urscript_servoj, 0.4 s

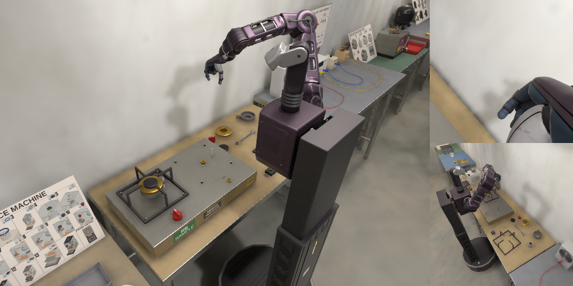R joints 151 28 -114 115 107 -65 72, 414 -13 501, 0 0 -100, 99 17 0, 28, tips 13 10 105, 13 64 105, 5 36 62, -9 34 56, -18 33 50. Torso joints 745. Base. Camera -375 757 1030, 56 -56 -61, -70 -71 0
servoj([2.6390, 0.4817, -1.9873, 2.0087, 1.8612, -1.1320, 1.2578])
rq_move(166)
set_thumb([0.013, 0.010, 0.105])
set_index([0.013, 0.064, 0.105])
set_middle([0.005, 0.036, 0.062])
set_ring([-0.009, 0.034, 0.056])
set_little([-0.018, 0.033, 0.050])
set_torso([0.745])
set_base([0.000, 0.000, 0.0000])

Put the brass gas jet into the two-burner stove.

servoj([2.3707, 0.5951, -2.0837, 2.0384, 1.6279, -0.8555, 0.9495])
rq_move(230)
set_thumb([0.013, 0.026, 0.102])
set_index([0.015, 0.046, 0.102])
set_middle([0.005, 0.036, 0.061])
set_ring([-0.009, 0.034, 0.054])
set_little([-0.018, 0.033, 0.049])
set_base([0.000, 0.000, 0.0001])
